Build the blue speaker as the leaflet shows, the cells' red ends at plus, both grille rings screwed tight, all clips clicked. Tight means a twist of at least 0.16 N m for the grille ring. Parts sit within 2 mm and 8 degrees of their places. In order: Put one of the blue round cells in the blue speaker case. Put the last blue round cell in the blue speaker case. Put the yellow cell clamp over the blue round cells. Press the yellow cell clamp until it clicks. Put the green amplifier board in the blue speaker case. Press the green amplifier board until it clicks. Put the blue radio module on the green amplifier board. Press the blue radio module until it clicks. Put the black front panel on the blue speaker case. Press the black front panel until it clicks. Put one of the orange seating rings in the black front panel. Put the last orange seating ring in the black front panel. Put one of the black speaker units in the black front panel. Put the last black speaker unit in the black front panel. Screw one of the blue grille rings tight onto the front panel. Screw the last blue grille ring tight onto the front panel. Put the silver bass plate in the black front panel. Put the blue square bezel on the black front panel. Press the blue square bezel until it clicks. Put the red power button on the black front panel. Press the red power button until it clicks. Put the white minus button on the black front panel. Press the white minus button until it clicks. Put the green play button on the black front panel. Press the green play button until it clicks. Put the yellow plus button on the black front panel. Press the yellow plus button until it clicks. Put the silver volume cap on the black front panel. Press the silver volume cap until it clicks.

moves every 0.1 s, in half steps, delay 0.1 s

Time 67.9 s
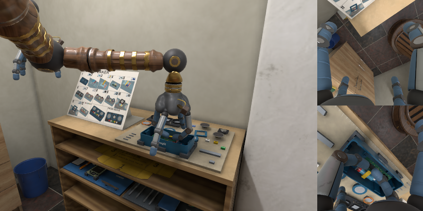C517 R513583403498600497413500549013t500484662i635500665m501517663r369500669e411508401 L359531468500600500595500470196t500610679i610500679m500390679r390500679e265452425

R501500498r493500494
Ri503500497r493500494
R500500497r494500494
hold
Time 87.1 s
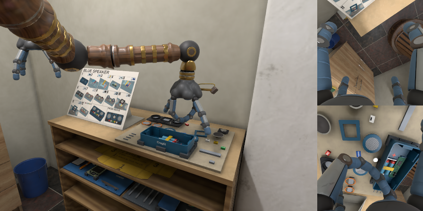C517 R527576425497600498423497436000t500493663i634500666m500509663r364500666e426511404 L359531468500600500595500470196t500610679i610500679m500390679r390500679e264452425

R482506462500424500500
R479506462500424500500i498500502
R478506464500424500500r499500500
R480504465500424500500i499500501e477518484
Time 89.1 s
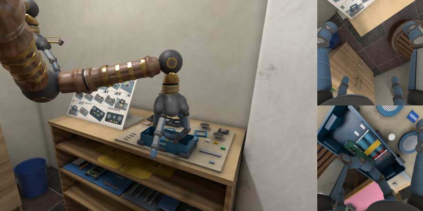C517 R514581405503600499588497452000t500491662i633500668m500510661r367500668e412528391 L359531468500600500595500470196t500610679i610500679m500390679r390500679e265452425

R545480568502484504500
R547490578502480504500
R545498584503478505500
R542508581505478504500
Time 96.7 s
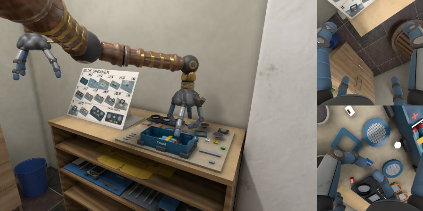C517 R532588442497599490406500533026t500477663i646500657m500522663r356500659e439501409 L359531468500600500595500470196t500610679i610500679m500390679r390500679e264452425

R501514498
R504528501
R506528499
R503520497
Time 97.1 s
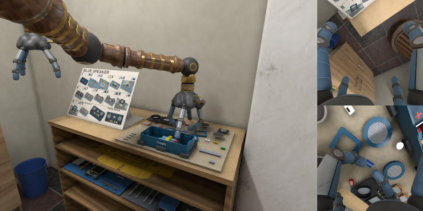C517 R532592442497599490406500533026t500477663i646500657m500522663r356500659e440503408 L359531468500600500595500470196t500610679i610500679m500390679r390500679e264452425

R500510497
hold
Rm500501500r498500498
hold
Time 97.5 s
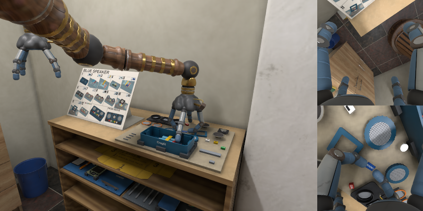C517 R532594442497600491406500533025t500477663i646500657m500522662r356500659e440503408 L359531468500600500595500470196t500610679i610500679m500390679r390500679e264452425

hold
Rt500502501m500498501
Rt500504501m500496501
Rt500504500r498500498
Rt500505500m500495500
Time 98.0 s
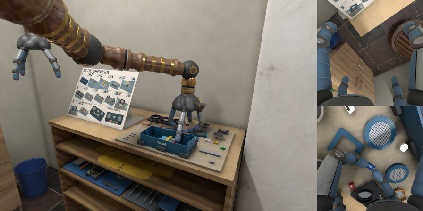C517 R532594442497600491406500533019t500481663i646500657m500520663r356500659e440503408 L359531468500600500595500470196t500610679i610500679m500390679r390500679e264452425

Rt500505500m500495500
Rt500500499m500499500
Rt500502498i498500502m500496497r499500499
Rt500503496i494500505m500493494r502500502
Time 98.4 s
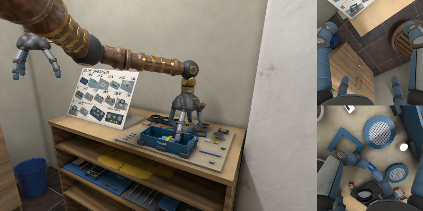C517 R532594442497600491406500533017t500482663i646500658m500519663r357500660e440503408 L359531468500600500595500470196t500610679i610500679m500390679r390500679e264452425

R501500496t500505497i492500506m500492495r507500505
R501488496i492500506r509500507
R501472496499498502500i492500506r510500508
R501446493499490502500t500505496i492500506r506500505
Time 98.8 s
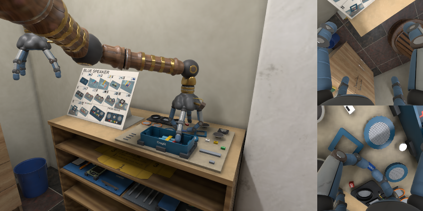C517 R532591442496600491405500532017t500482663i637500664m500519663r368500669e440502409 L359531468500600500595500470196t500610679i610500679m500390679r390500679e264452425

R499426489500480500500i492500505r502500501e486480504
R494428479501460498500i492500505r502500501e473486501
R490442468500440500500i492500505r502500501e467492499
R488462464500430500500i492500504r505500503e470504496
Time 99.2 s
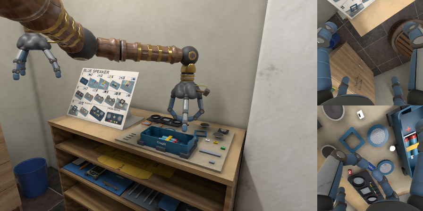C517 R531576438500600491400500503017t500482663i628500670m500519663r371500671e433498409 L359531468500600500595500470196t500610679i610500679m500390679r390500679e264452425

R488482464500428500500i492500504r505500503
R489494463500428500500i493500504r505500503
R488500461500428500500
R483504460500428500500i496500503r503500501
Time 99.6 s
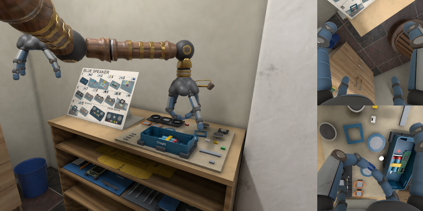C517 R528574430504600493414500449017t500482663i620500675m500519663r376500674e424502407 L359531468500600500595500470196t500610679i610500679m500390679r390500679e264452425

R482506456502428501500i496500502e470536480
R480506455502428501500
R478508454499428502500r504500502
R478508454499428502500
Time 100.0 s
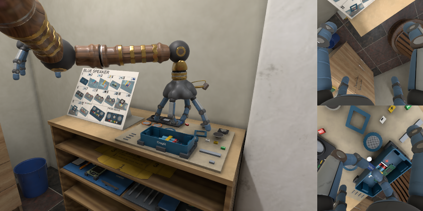C517 R524575422507600497449501414017t500482663i616500677m500519663r378500674e418507403 L359531468500600500595500470196t500610679i610500679m500390679r390500679e264452425

R479508457500428503500
R479508459500428503500
R481506461499428502500r502500501e488544474
R482506465499428502500e493546474
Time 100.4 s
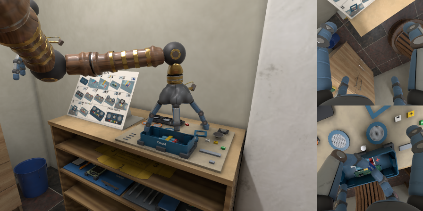C517 R519577413506600501503500400017t500482663i616500677m500519663r382500676e413515398 L359531468500600500595500470196t500610679i610500679m500390679r390500679e265452425

R485506467500426503500e498542477
R489506470499426504500
R490508471497428503500e498512493
R490516474499430502500e495508493
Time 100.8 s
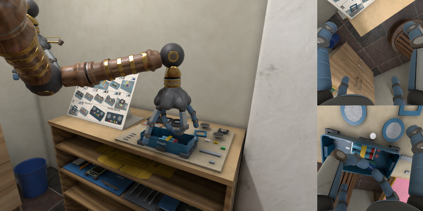C517 R515579406504600503563500422017t500482663i616500677m500519663r383500677e411525392 L359531468500600500595500470196t500610679i610500679m500390679r390500679e265452425

R489524478499434502500
R496532483499454502500
R499536489499474502500
R499524494500488500500
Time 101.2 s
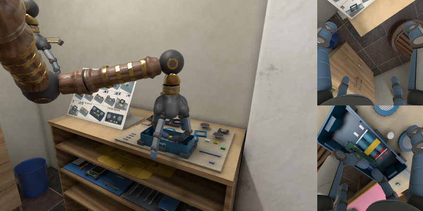C517 R513586403502600503587500451017t500482663i616500677m500519663r383500677e410532387 L359531468500600500595500470196t500610679i610500679m500390679r390500679e265452425

hold
hold
R499508494
R498518493
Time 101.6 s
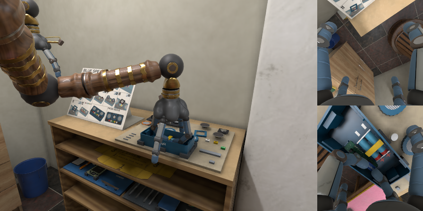C517 R513587403502600503588500452017t500482663i616500677m500519663r383500677e410533386 L359531468500600500595500470196t500610679i610500679m500390679r390500679e265452425

R498520493500502500500
R499516494
hold
hold
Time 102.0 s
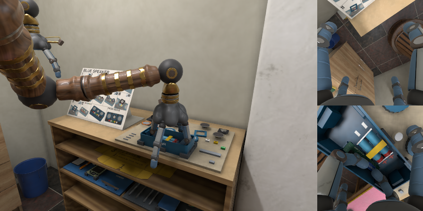C517 R512591402502600503587500451017t500482663i616500677m500519663r383500677e409534385 L359531468500600500595500470196t500610679i610500679m500390679r390500679e265452425

R501500498
hold
Rt500504497m500494496
Rt500501499m500498499
R501498498t500499500m500501500
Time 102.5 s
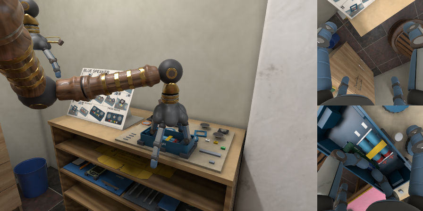C517 R512591402502600503587500451017t500482663i616500677m500519663r383500677e409534385 L359531468500600500595500470196t500610679i610500679m500390679r390500679e265452425

Rt500498500
R503496497t500497500m500503500
R501494496i513500494r488500493
R500494497t500498500i520500489r483500490
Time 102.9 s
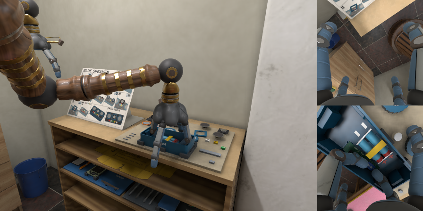C517 R512590402502600503587500451022t500479663i618500676m500521663r381500676e409534385 L359531468500600500595500470196t500610679i610500679m500390679r390500679e265452425

R501496498i520500488r483500490
Ri515500489r484500489
Ri512500491r487500490
Ri508500493r490500492
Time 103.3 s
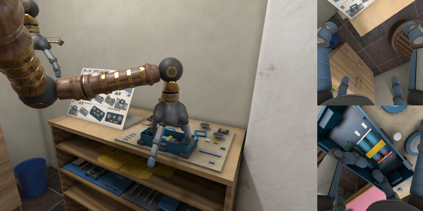C517 R512589402502600503587500451024t500478663i639500664m500522663r362500664e409534385 L359531468500600500595500470196t500610679i610500679m500390679r390500679e265452425

Rt500503500i505500495m500497500r494500495
R500498497499500502500t500505500m500495500
Rm500495500
R501500498499500502500t500505500m500495500
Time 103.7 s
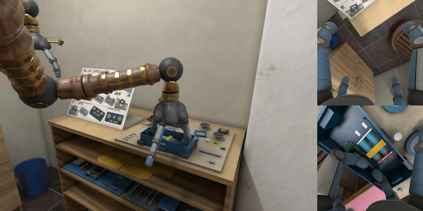C517 R512589402501600502587500451016t500482663i641500662m500518663r354500658e410534386 L359531468500600500595500470196t500610679i610500679m500390679r390500679e265452425

R503500497497500503500t500505500m500495500
R503498497497498503500t500505500m500495500
R501500498t500505500m500494500
R501508498t500505500m500494499
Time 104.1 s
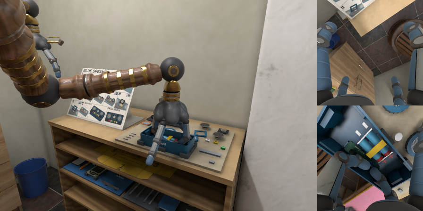C517 R512589402500600501588501452006t500488663i640500662m500513663r354500658e411533386 L359531468500600500595500470196t500610679i610500679m500390679r390500679e265452425

R501516498t500505500m500494499
R503520497t500500499m500499500
R501528496499500502500t500505496i504500497m500490493r502500501
R503536497t500512490i500499500m500481484r505500505
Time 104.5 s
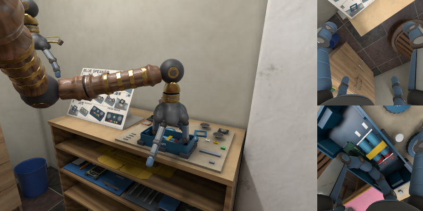C517 R512591402500600501588500452000t500492660i641500662m500507660r355500659e411534386 L359531468500600500595500470196t500610679i610500679m500390679r390500679e265452425

R501538498t500516488i496500503m500476479r508500507
R503536497i492500507r508500506
Rt500514492i492500506m500477483r508500506
Ri492500506r507500505
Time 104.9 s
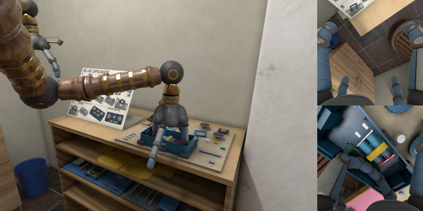C517 R512592402500600501588500452000t500493657i636500666m500506657r365500667e411534386 L359531468500600500595500470196t500610679i610500679m500390679r390500679e265452426

Rt500499506i510500491m500501506r489500491
R504530495t500491506i512500491m500509506r490500492
R504518495t500483507m500515506r491500492
R503506497t500480508r495500495
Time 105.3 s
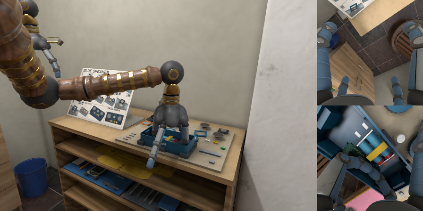C517 R512592402500600501588501452000t500492657i640500663m500507656r358500661e411534386 L359531468500600500595500470196t500610679i610500679m500390679r390500679e265452426

R500494497t500479510i505500495m500515508
R498488496t500483509m501514507
Rt500489506m501511505
Rt500495503
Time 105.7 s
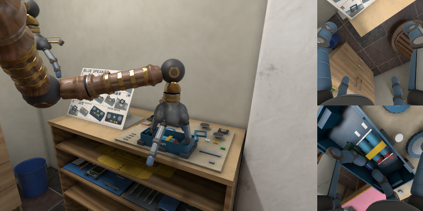C517 R512590402499600500588501452032t500471665i645500658m500522663r354500657e411534386 L359531468500600500595500470196t500610679i610500679m500390679r390500679e265452425

Rt500499501
Rt500501501
R503504497t500503500m499502501
R503508497t500504499m499501501
Rt500505499m499500501
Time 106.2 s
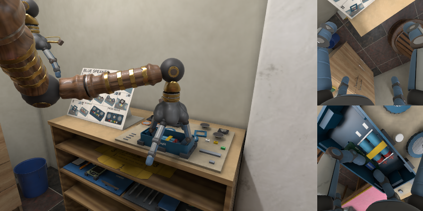C517 R512590402500600500588500452033t500472666i646500657m500525664r354500657e411534386 L359531468500600500595500470196t500610679i610500679m500390679r390500679e265452425

R504506495500500500500t500504499
Rt500504499m500499500
Rt500503499
Rt500505498m500496499
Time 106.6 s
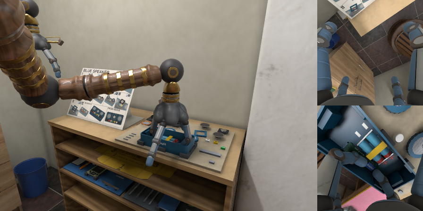C517 R512591402501600500588499452025t500478664i646500657m500523664r354500657e411534386 L359531468500600500595500470196t500610679i610500679m500390679r390500679e265452425

R501502496t500507499m500494499
Rm500494499
Rt500501500m500494500
Rt500502498i499500501m500497497r501500501
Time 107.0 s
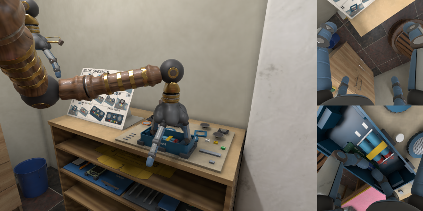C517 R512591402500600500588500452017t500483664i646500657m500519664r354500657e411534386 L359531468500600500595500470196t500610679i610500679m500390679r390500679e265452425

Rt500504496i495500504m500494495r504500504
Ri492500506r507500506
R501498498i492500506r508500506
R501496498i492500506r508500506
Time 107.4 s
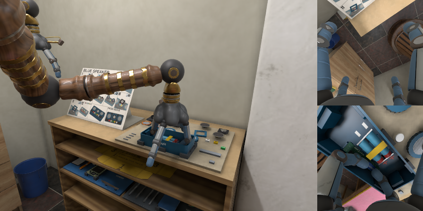C517 R512591402500600500588500452017t500482663i640500662m500519663r359500662e411534386 L359531468500600500595500470196t500610679i610500679m500390679r390500679e265452425

Ri493500505r508500506
Ri493500505r508500505
Ri493500505r508500505
Ri494500504r508500505
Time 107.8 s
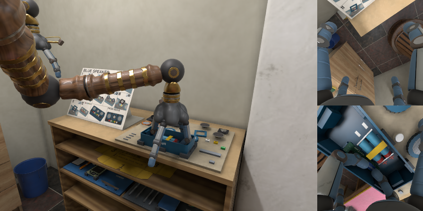C517 R512591402500600500588500452017t500482663i633500667m500519663r368500668e411534386 L359531468500600500595500470196t500610679i610500679m500390679r390500679e265452425

R501498496t500503498m500496497r505500503
R501496496t500501499i501500499m500499499r499500499
Rt500499500i504500497m500501500r495500497
R501496498t500498500m500502500r495500497
